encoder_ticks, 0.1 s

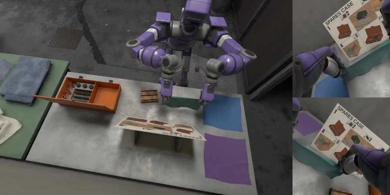R joints 135 34 -74 90 -113 89 -127, 633 -118 151, 0 0 -100, 100 -1 0, 0, tips 15 39 125, 25 47 125, 5 50 125, -10 43 55. L joints 136 29 -77 88 67 -89 56, 633 82 151, 0 0 -100, -100 0 0, 0, tips 14 -38 125, 23 -47 125, 7 -48 125, -10 -43 56. Torso joints 274. Base. Camera 1062 -193 955, -46 -5 -89, -12 99 1
3580,2436,1203,3069,760,3062,604,0,15,39,125,25,47,125,5,50,125,-10,43,55,3599,2381,1175,3045,2816,1039,2682,0,14,-38,125,23,-47,125,7,-48,125,-10,-43,56,274,0,0,2048

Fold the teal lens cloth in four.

3579,2437,1202,3070,760,3062,603,0,20,75,107,18,31,117,5,34,116,-10,43,55,3599,2382,1175,3045,2815,1040,2681,0,19,-73,107,19,-31,117,4,-32,115,-10,-43,56,274,0,0,2048
